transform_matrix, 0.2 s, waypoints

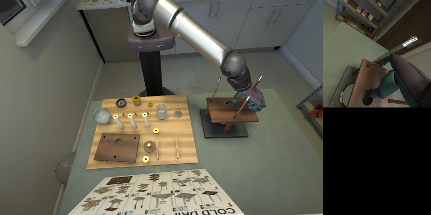R 608 429 139, 6 -3 -100, 25 97 -1, 74, tips 15 3 125, 24 90 125, 7 94 125, -10 43 56, -22 42 51. Base. Camera 955 90 662, -58 -2 -82, 4 100 -5
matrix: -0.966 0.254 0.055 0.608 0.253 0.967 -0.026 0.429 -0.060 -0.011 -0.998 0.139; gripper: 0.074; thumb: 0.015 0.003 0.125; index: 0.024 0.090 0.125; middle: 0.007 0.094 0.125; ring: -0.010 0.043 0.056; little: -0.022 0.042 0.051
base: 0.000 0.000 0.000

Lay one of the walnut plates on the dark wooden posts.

matrix: -0.965 0.255 0.056 0.607 0.253 0.967 -0.028 0.428 -0.061 -0.013 -0.998 0.135; gripper: 0.059; thumb: 0.017 0.040 0.120; index: 0.023 0.071 0.125; middle: 0.006 0.075 0.123; little: -0.021 0.042 0.051
